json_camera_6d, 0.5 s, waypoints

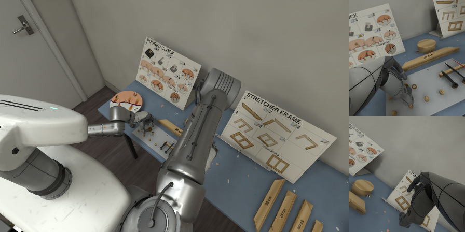R 149 158 876, 33 14 93, 49 -87 -4, 41, tips 12 11 130, 16 90 132, 6 47 80, -11 44 72. L -136 73 1126, 27 71 65, -63 64 -43, 12, tips 16 -31 122, 18 -71 124, 7 -47 80, -11 -43 71. Base. Camera 1004, -1 -57 -82
{"right": {"position": [0.149, 0.158, 0.876], "rotation": [-0.805, -0.475, 0.355, 0.494, -0.869, -0.043], "gripper": 0.041, "thumb": [0.012, 0.011, 0.130], "index": [0.016, 0.090, 0.132], "middle": [0.006, 0.047, 0.080], "ring": [-0.011, 0.044, 0.072]}, "left": {"position": [-0.136, 0.073, 1.126], "rotation": [0.726, 0.295, -0.621, -0.632, 0.643, -0.433], "gripper": 0.012, "thumb": [0.016, -0.031, 0.122], "index": [0.018, -0.071, 0.124], "middle": [0.007, -0.047, 0.080], "ring": [-0.011, -0.043, 0.071]}, "base": [0.000, 0.000, 0.000]}

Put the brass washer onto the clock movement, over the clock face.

{"right": {"position": [0.150, 0.158, 0.876], "rotation": [-0.805, -0.475, 0.355, 0.494, -0.868, -0.043], "gripper": 0.041, "thumb": [0.012, 0.011, 0.130], "index": [0.017, 0.090, 0.131], "middle": [0.006, 0.047, 0.080], "ring": [-0.011, 0.044, 0.072]}, "left": {"position": [-0.122, 0.098, 1.142], "rotation": [0.723, 0.291, -0.627, -0.631, 0.646, -0.429], "gripper": 0.013, "thumb": [0.017, -0.031, 0.122], "index": [0.018, -0.071, 0.123], "middle": [0.006, -0.047, 0.080], "ring": [-0.011, -0.043, 0.071]}, "base": [0.000, 0.000, 0.000]}
